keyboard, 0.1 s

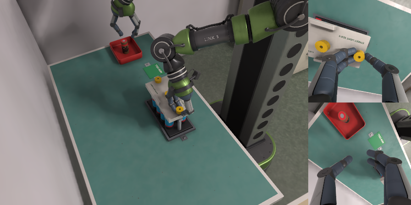R -149 657 931, 0 100 0, 99 0 -12, 34, tips 0 -26 145, 12 25 147, -12 25 147. L 46 725 576, 0 100 2, 60 1 -80, 17, tips 0 18 145, 12 -16 146, -12 -16 146. Base. Camera 1557, -4 76 64, 100 6 0

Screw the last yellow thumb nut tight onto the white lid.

R> x1 L> e12 x15
